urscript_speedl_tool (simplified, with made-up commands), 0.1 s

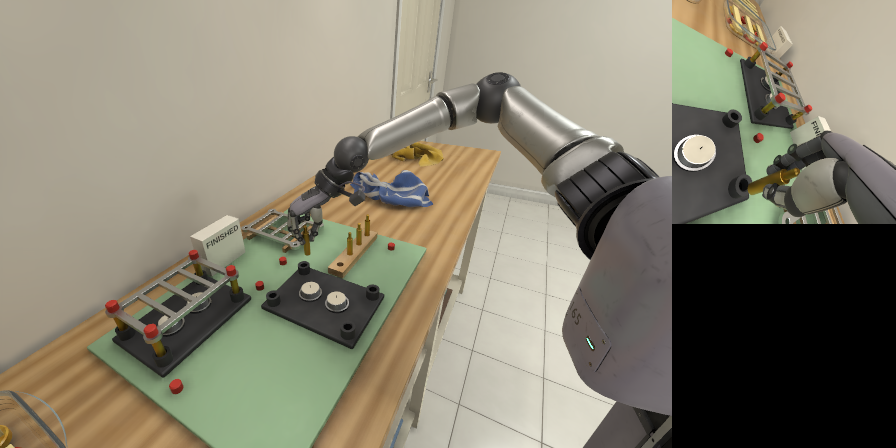R -73 382 583, -3 100 0, -99 -3 -13, 5, tips 12 29 104, 21 48 106, 5 47 105, -9 35 48. Base. Camera 497, -1 51 86, 100 2 0

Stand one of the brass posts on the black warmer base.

speedl(in_tool([0.005, 0.011, 0.035, 0.00, 0.00, 0.00]), a=5)
rq_move(255)
set_thumb([0.000, 0.000, 0.000])
set_index([0.000, 0.000, 0.000])
set_middle([-0.007, -0.003, -0.009])
set_ring([0.000, 0.011, -0.010])
set_base([0.000, 0.000, 0.00])
